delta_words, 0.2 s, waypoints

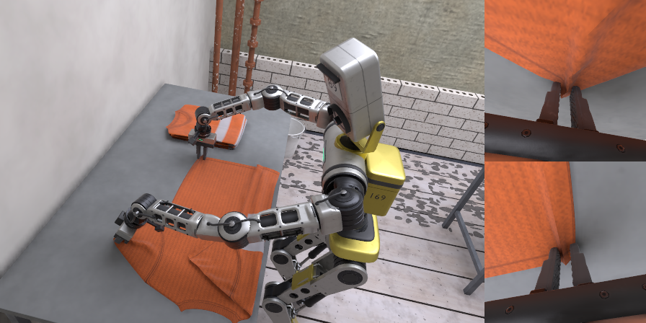R -82 964 1187, 0 100 -1, -98 0 20, 16. L -310 961 726, -48 87 10, -21 0 -98, 15. Base. Camera 1778, 6 63 77, 99 -10 0

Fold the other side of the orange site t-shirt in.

R right 3 down 2 near 1 tipaway 0 close 4 L down 3 near 1 tipaway 0 close 4 B500500500
